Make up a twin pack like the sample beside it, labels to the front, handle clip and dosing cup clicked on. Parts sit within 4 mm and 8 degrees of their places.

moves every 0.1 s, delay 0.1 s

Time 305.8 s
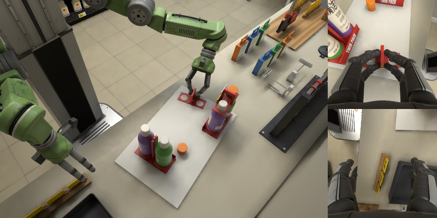C556 R432668318508600502583494445126t518426647i518574647m482574647r482426647e382629375 L537689403470573438410500544005t518510647i518489647m482488646r482511646e481627456

L497486498i500500499m500499500r500495500
L493476492500501499500t500489495i500515494m500511495r500489495
L488468484t500473485i500536478m500533479r500468479e490495495
L483464476500502500500t500461473i500550458m500549458r500454460e490494492
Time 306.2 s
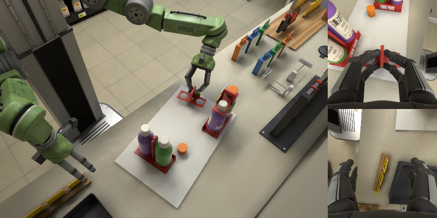C556 R432668318508600502583494445126t518426647i518574647m482574647r482426647e382629375 L535682401470573439410500544003t518508646i518489647m482489646r482508646e479626455

L480465470500503501500t500460468i500553450m500552452r500452454e491493490
Re501504498 L478467467499503501500t500461469e492492489
L478468465499503500500r500453456
L478469465500504500500i500553450m500550453
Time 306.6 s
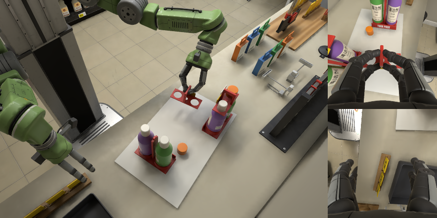C556 R432669318508600502583494445126t518426647i518574647m482574647r482426647e382629375 L526667388468573440412500547000t519506646i518490646m482491645r482507645e474623452

L478470465
L478471464499503501500
L478471464499503501500
L478471463499503500500
